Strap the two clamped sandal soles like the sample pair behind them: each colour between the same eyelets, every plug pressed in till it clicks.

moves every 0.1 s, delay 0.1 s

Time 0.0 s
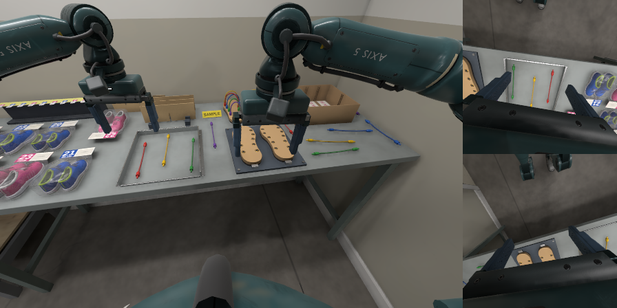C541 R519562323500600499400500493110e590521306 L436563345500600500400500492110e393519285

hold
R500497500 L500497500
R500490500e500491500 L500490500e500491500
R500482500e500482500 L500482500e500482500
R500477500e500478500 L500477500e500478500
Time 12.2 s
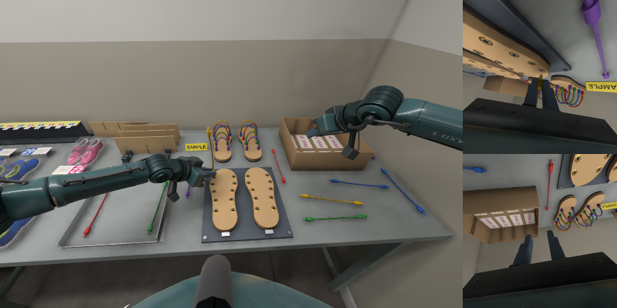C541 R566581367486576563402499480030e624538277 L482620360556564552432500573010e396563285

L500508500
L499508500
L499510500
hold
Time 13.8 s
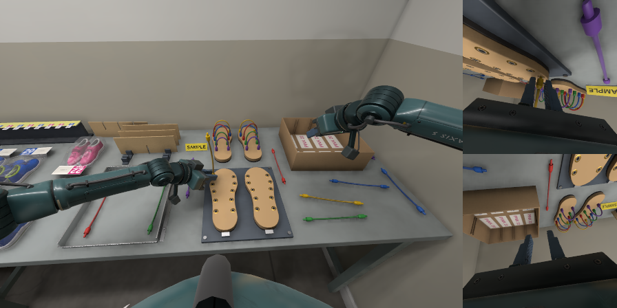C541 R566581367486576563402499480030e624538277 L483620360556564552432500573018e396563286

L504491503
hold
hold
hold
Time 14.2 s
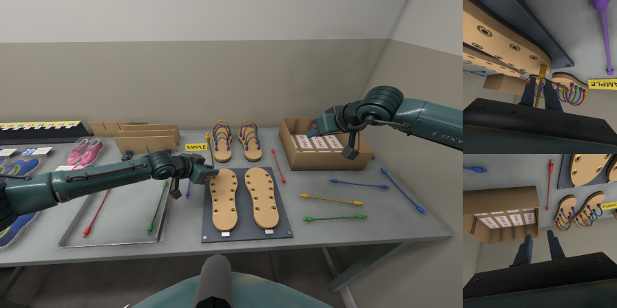C541 R566581367486576563402499480030e624538277 L484617362556564552432500573018e397561287

L500500500500500500482
hold
hold
hold
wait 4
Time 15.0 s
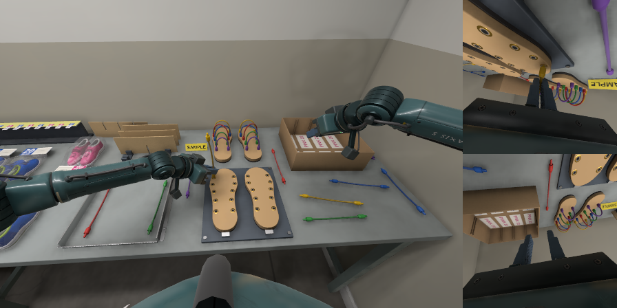C541 R566581367486576563402499480030e624538277 L484617362556564552432500573004e397561287

L499506500499500500500
L499516499498499501500
L498523498497499502500
L496526497
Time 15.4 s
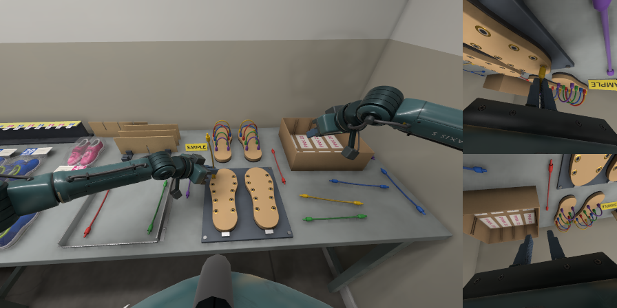C541 R566581367486576563402499480030e623538277 L484618362556564553432500573004e397562288

L496524497496500503500
L495522495
L494522495
L494522494
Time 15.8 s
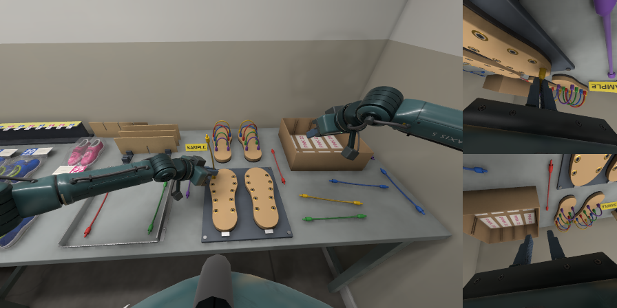C541 R566581367486576563402499480030e623538278 L484619363557563553432500573004e398563288

L495516495496499503500
L497506497498500502500
L498501498499500502500
hold
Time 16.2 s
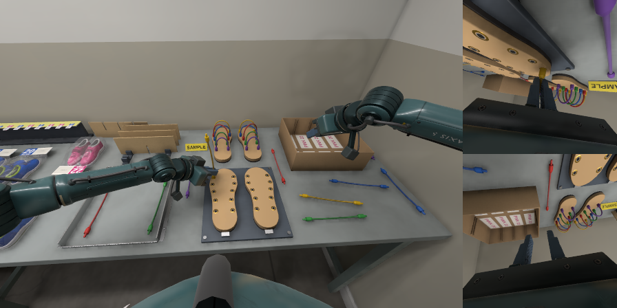C541 R566581367486576563402499480030e623538277 L484619362556563553432500573004e397563287

L500502500
L499502499499500500500
hold
hold
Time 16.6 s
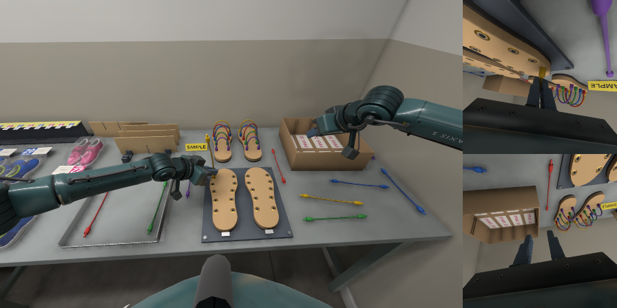C541 R566581367486576563402499480030e624538277 L484618362556564553432500573004e397562287

hold
L500502500500500500511
hold
hold
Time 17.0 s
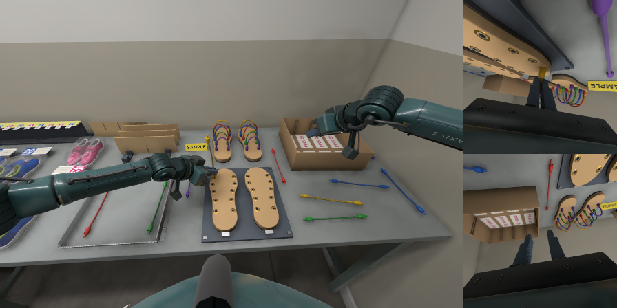C541 R566581367486576563402499480030e624538277 L484619362556564553432500573011e397563287

hold
L499499499500500501506
L494493494
L488485489501500498500
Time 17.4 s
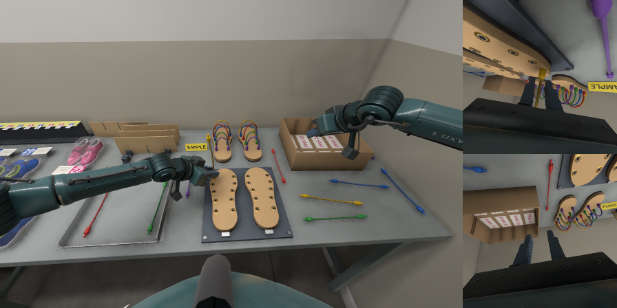C541 R566581367486576563402499480030e623538277 L483619361556564552432500573021e396562286

L488474487505500489500
L492465487510500480500
L495465489516499476500
L498470490520499475509
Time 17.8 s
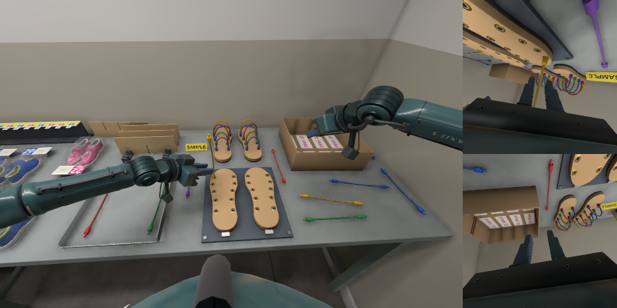C541 R566581367486576563402499480030e624538277 L479606356567546559432505573021e386566274

L499476492521498478500
L498480494520495482500
L497483495520494484500
L498482496523490484500
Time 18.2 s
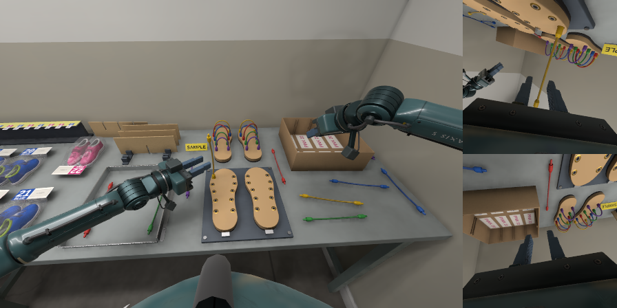C541 R566581367486576563402499480030e624538277 L479596352572504570430504572030e390587257

L498481497526484484500
L497483498525480485500
L497485499521478486500
L499486501514482489500
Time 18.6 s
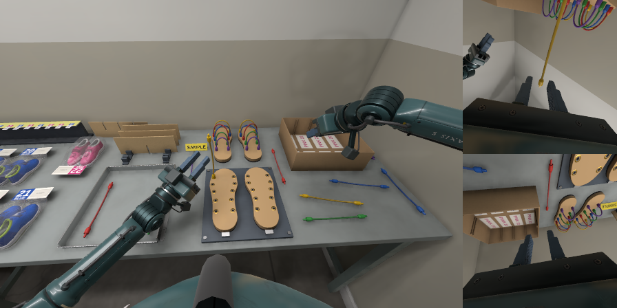C541 R566581367486576563402499480030e624538277 L479588351555467577418497557030e409605245

L500486504508488493500
L500489504504494497500
L501496501501498499500
hold
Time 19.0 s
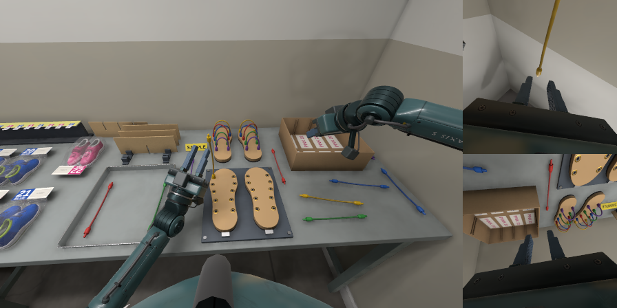C541 R566581367486576563402499480030e623538277 L478582352534450579408499539030e427613241

hold
hold
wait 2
L506499510500500499500
L512498519
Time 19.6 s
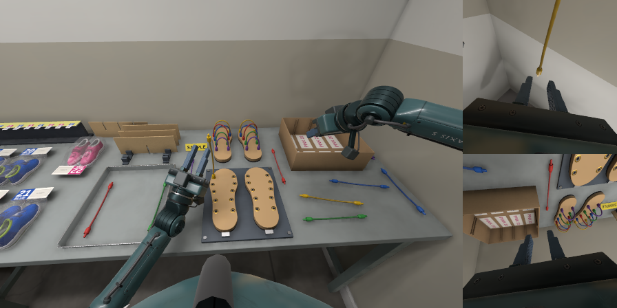C541 R566581367486576563402499480030e624538277 L480582354534450579408500539030e429613242

L513498522499500499500
L510499519499500499470
L506499511
hold
